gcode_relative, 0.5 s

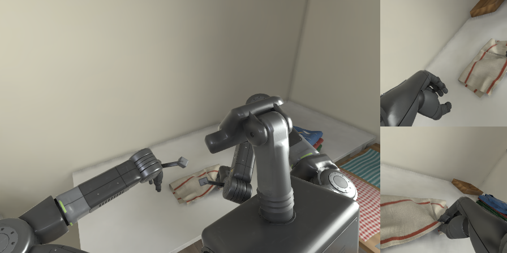R 418 -127 28, 40 -3 -91, 68 -66 32, 0, tips 14 42 124, 22 51 126, 3 48 124, -12 47 122, -27 49 109. L 477 100 113, 5 -2 -100, -91 41 -5, 20, tips 15 -29 124, 21 -64 125, 4 -65 125, -12 -64 122, -28 -67 109. Base. Camera -58 285 675, 73 -45 -51, -55 -84 -5

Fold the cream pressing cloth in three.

T1 G91 G1 X3.7 Y-0.5 Z8.2 A-0.4 B2.0 C2.7 S0.0
T2 G91 G1 X0.0 Y0.0 Z0.0 A0.0 B0.0 C0.0 S20.7
